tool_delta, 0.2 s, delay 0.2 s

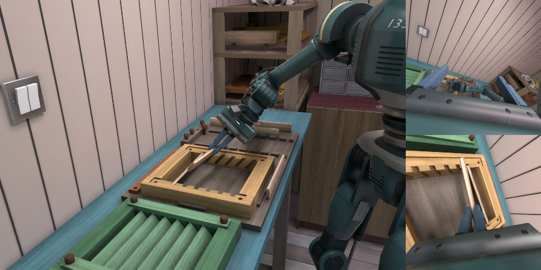R 20 410 889, -67 74 -2, -67 -60 43, 8. L 280 -45 699, -75 18 63, 55 -35 76, 110. Base. Camera 529, -1 38 92, 100 4 0

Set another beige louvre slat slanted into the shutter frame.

R514490521500506485492 L500500500 B500500500
